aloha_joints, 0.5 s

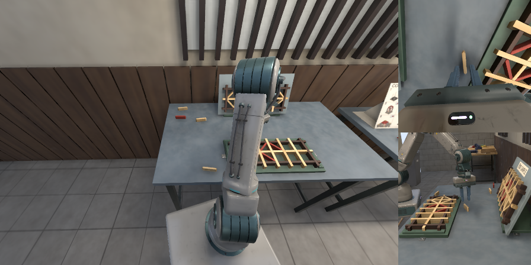R joints 20 31 -27 99 17 53 27, 453 -333 66, 0 0 -100, -99 -16 0, 24. Torso joints 450. Base. Camera 1 127 622, 66 -19 -73, -28 -96 0
[0.349, 0.545, -0.475, 1.734, 0.294, 0.933, 0.467, 0.22, 0.450, 0.000, 0.000, 0.000]

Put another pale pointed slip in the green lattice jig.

[0.359, 0.573, -0.463, 1.754, 0.310, 0.888, 0.453, 0.22, 0.450, 0.000, 0.000, 0.000]
